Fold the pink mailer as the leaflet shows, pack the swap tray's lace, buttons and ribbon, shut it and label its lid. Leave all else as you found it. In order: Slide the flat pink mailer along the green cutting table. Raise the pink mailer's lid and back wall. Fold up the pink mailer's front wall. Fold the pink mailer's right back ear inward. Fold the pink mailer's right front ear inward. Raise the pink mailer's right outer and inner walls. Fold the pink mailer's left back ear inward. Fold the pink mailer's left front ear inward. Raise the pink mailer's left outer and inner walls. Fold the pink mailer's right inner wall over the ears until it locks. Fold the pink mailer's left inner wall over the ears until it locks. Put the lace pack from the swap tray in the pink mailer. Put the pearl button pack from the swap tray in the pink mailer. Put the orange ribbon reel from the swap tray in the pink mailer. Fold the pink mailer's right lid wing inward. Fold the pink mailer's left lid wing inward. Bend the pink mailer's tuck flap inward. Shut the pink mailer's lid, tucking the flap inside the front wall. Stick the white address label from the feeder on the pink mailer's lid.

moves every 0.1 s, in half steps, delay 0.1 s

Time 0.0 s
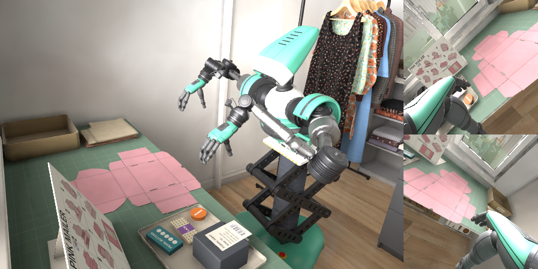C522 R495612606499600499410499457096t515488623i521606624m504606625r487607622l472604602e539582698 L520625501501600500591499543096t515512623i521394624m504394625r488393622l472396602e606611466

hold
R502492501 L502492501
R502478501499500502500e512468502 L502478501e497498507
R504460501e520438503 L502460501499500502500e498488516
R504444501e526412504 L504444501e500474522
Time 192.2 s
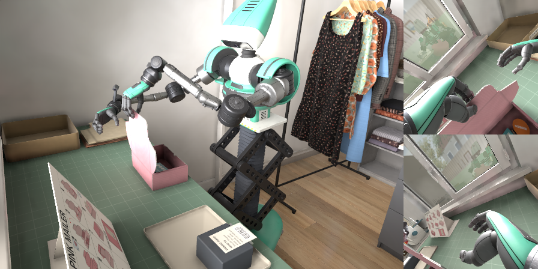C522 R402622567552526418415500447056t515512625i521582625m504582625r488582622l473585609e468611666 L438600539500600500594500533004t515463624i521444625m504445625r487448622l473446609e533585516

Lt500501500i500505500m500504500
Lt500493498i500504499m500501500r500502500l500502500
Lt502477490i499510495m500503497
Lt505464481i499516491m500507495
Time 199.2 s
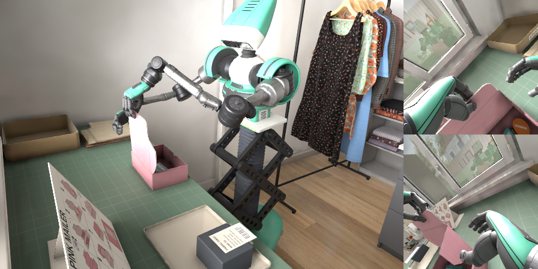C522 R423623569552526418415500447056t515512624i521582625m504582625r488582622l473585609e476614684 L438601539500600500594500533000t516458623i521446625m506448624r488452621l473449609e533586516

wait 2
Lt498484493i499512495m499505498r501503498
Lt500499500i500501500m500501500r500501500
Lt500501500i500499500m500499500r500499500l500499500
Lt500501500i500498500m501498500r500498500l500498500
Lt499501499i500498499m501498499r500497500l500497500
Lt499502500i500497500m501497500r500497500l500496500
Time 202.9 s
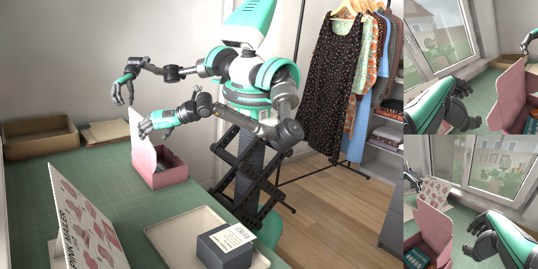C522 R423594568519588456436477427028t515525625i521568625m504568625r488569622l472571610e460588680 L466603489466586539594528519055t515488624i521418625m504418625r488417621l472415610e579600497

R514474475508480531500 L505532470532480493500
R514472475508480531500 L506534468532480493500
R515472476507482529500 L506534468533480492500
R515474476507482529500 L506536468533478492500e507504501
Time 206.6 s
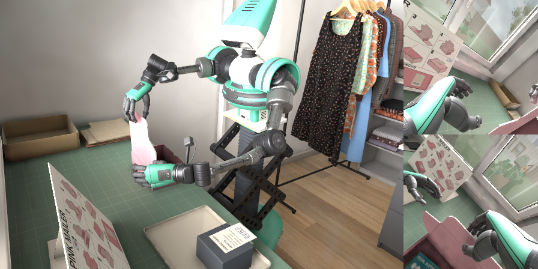C522 R446598526500600500430500429028t515525625i521568625m504568625r488569622l472571610e461575625 L459625480449526582585500553055t515488624i521418625m504418625r488417621l472415610e568613508

L500498500
R500498500 L499498502
hold
R499498502
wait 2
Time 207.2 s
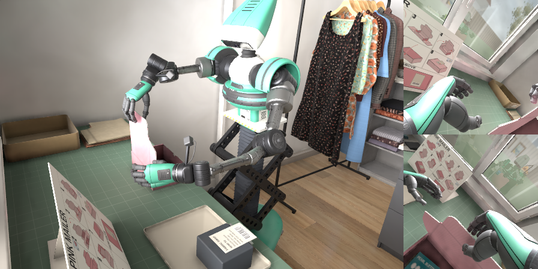C522 R445598526500600500430500429028t515525625i521568625m504568625r488569622l472571610e461575625 L459625480449526582585500553055t515488624i521418625m504418625r488417621l472415610e568613508

hold
Rt500506500i500497500m500495500r500495500l500495500
hold
Rt500506500i500496500m500495500r500495500l500495500
Rt500505500i500496500m500495500r500495500l500494500
Rt500505500m500495500r500495500l500494500
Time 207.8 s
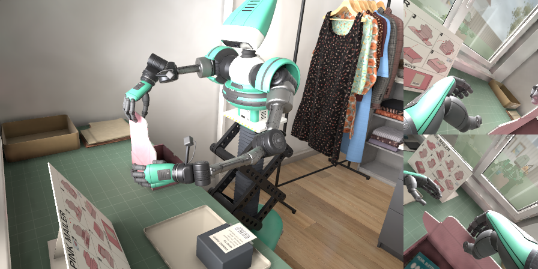C522 R445598526500600500430500429017t515532625i521564625m504563625r488563622l472566610e461575625 L459625480449526582585500553055t515488624i521418625m504418625r488417621l472415610e568613508

Rt500505500i500496500m500495500r500495500l500494500
Rt500505500i500496500m500495500r500495500l500494500
Rt500505500i500496500m500495500r500495500l500494500
Rt500506500i500496500m500495500r500494500l500494500 L500498500
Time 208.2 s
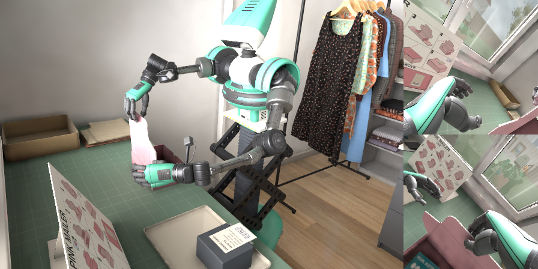C522 R445598526500600500430500429005t515538625i521559625m504556625r488557622l472557610e461575625 L459625480449526582585500553055t515488624i521418625m504418625r488417621l472415610e568613508

Ri500496500m500495500r500495500
Rt500502499
Rt501516493i500494497m500497497
Rt503531485i499487494m500494496
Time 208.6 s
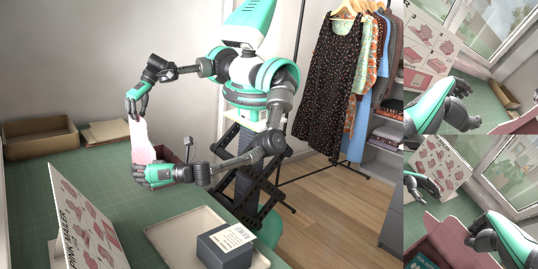C522 R446598526500600500430500429000t515539625i521556626m504552626r488551622l472553610e461575625 L459625480449526582585500553055t515488624i521418625m504418625r488417621l472415610e568613508

Rt505540477i499481491m501490494
Rt505537478i499480490m501489494
Rt505535479i501479490m501488493r501494497 L500498503
R502504501r501493497 L493498518
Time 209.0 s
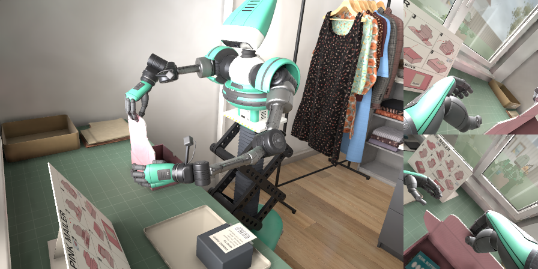C522 R445598526500600500430500429000t515544624i517557625m504554625r488551622l472553610e461575625 L459625480449526582585500553055t515488624i521418625m504418625r488417621l472415610e568613508

R502510501 L486500532500498500500
R502516501r500497499 L479500543
R500520500i503479490r500499499 L481500544
R500522500 L485500530
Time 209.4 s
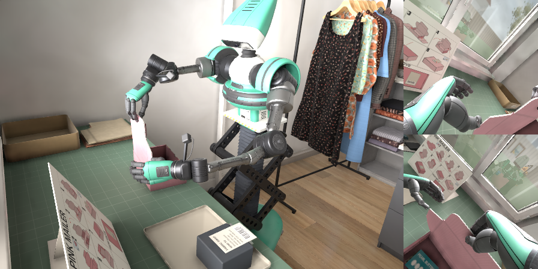C522 R446598526500600499430499429000t516544623i517557625m503553625r488548621l472553610e461576625 L457624485448526581584500554055t515488624i521418625m504418625r488417621l472415610e569615509

Rt505536478i502480491m501490495
Rr501497499 Lt503503501
Lt504504501
hold
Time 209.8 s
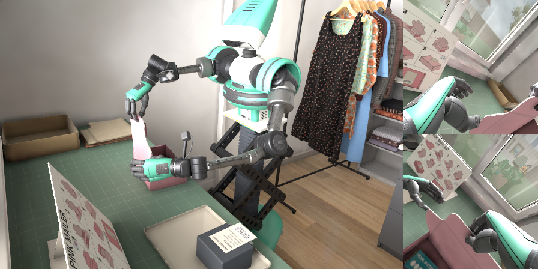C522 R445598526499600499429499430000t517544624i522557625m503552624r488548621l472553610e461576626 L457624487448526582585500553053t512486624i521418625m504418625r488417621l472415610e569616510

L492506522501504498500t505504501
L497506531501514498500
L503506539500516500500t506503501
L508506541
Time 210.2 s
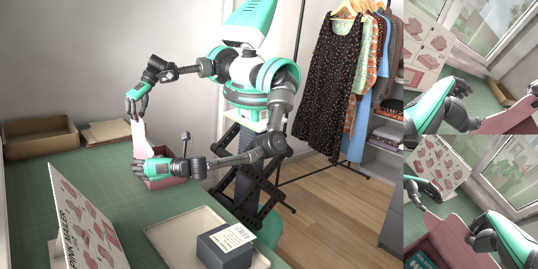C522 R445598526499600499429499430000t517544624i522557625m503552624r488548621l472553610e461576626 L458624488453526584587499549059t513492624i521418625m504418625r488417621l472415610e568615509

L513506540t506494500
L518504541t504490500e552522507
L514504549t503487500
L503508558t502487500
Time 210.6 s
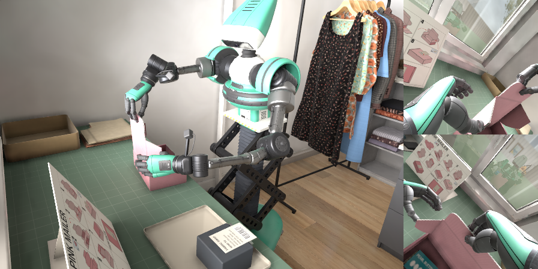C522 R445598527499600499429498430000t517544623i523557625m503552624r488548621l472553610e461576626 L462624498456527586589500545063t517496624i521418625m504418625r488417621l472415610e576619511

L488512563t502488500
L470516563t500488500
L453516555t499488500
L439514540t498489500
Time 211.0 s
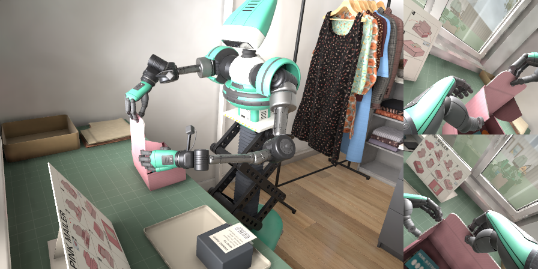C522 R445598527499600499429498430000t518544623i523557625m503552624r488548621l472553610e461576626 L459626510456526586589500546058t519491624i521418625m504418625r488417621l472415610e577622514

L434508525t498491500
L437504512t498495500
L453502500
L474502496t498499499
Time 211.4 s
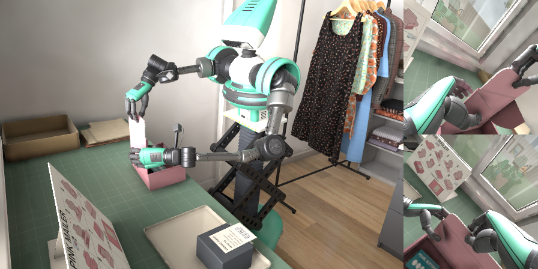C522 R445598526499600499429498429000t518544623i523557625m503552624r488549621l472553610e461576626 L447627515456526586589500546050t516483625i521418625m504418625r488417621l472415610e567622516

R505520494 Lt498500499
hold
Lt499498500
L504504495t499500500i500498500m500498500r500498500l500498500
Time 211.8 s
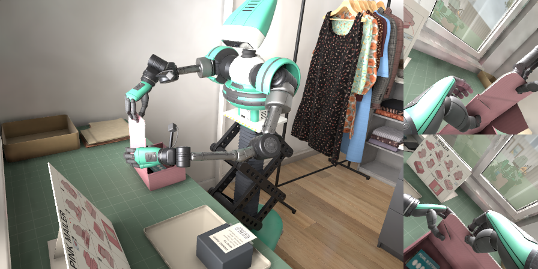C522 R445598526499600499429498429000t518544624i523557625m503552624r488549621l472553610e461576626 L446627515456526586589500546053t515486624i521418625m504418625r488417621l472415610e566621516

L535502490t499507500i500492500m500492500r500493500l501496500
L568500482t499515500i500487500m500487500r500487500l501492498
L583496461t500521499i500484500m500484500r500484500l500488495
L576492441t501520498i500486499m500486500e558492478
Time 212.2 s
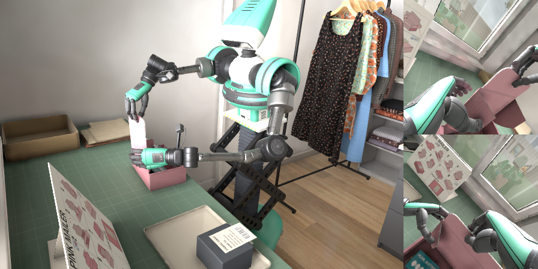C522 R445598526499600499429499429000t518544624i523557625m503552624r488549621l472553610e461576626 L456627512455526585588500547083t514502624i521404626m504404625r488404622l473406607e576623515

L560494423t501510499r500492500l499493497e535484477
L547500417500502500500t501502500r500495500l499494497e514482478
L535516430491510495500r500497500l499494497
L527530450481518492500
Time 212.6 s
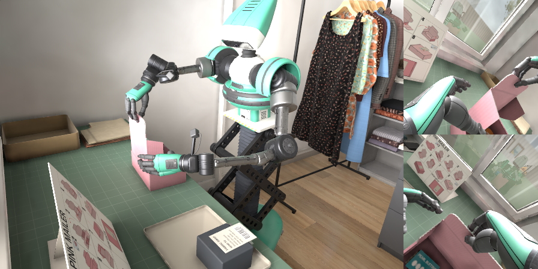C522 R445598526499600499429499429000t518544624i523557625m503552624r488549621l472553610e461576626 L467627497457529586589500545096t515511623i521396624m504396625r487395622l473400605e580619510

L520542464472522489500t500499500
L519546469469524490500
L517546470468524488500
L516546475469524487500
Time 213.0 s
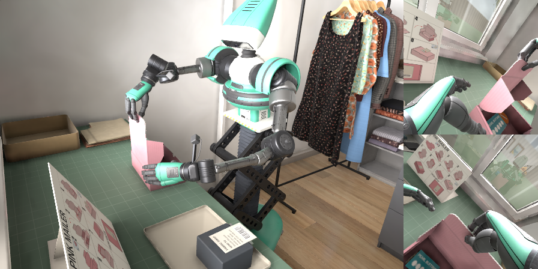C522 R445598526499600499429499429000t518544624i523557625m503552624r488549621l472553610e461576626 L472636491474548584596501529096t515510623i521396624m504396625r487395622l472397603e574614506

L500548503472522489500
L480552536474518494500
L467556561475516495500
L466556568477514496500
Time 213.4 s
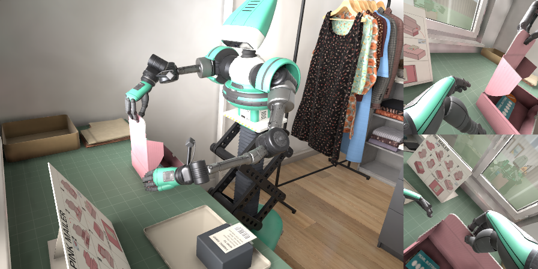C522 R445598526499600499429499429000t518544624i523557625m503552624r488549621l472553610e461576626 L470646496487564576599500516096t515510623i521396624m504396625r487395622l472397603e570613507

L469554573484512497500
L476548571488508498500
L485532548
L494512519
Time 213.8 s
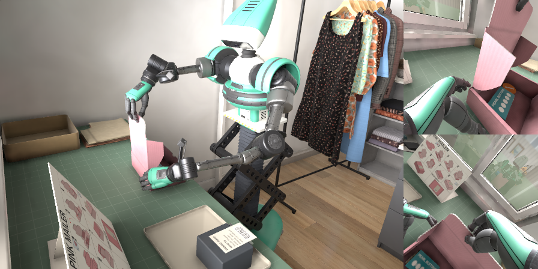C522 R445598526499600499429499429000t518544624i523557625m503552624r488549621l472553610e461576626 L466655509493571570600500510096t515510623i521396624m504396625r487395622l472397603e568617511

L500502500500500500500
L500502497
hold
hold
L501502498
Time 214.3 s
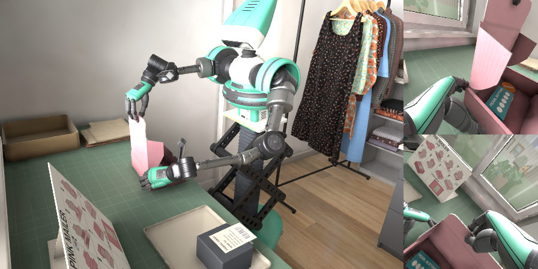C522 R445598526499600499429499429000t518544624i523557625m503552624r488549621l472553610e461576626 L466656510493571570600500510096t515510623i521396624m504396625r487395622l472397603e568617511

L504502501
L509504502
L509504502
L507504501
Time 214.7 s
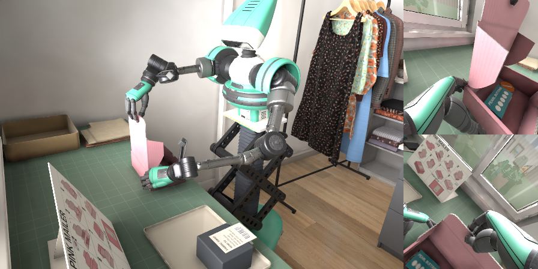C522 R445598526499600499429499429000t518544624i523557625m503552624r488549621l472553610e461576626 L467656511493571570600500510096t515510623i521396624m504396625r487395622l472397603e570618511

L507502501
L509504502
R498502496500500500500 L497502497i500502501
Li500504501
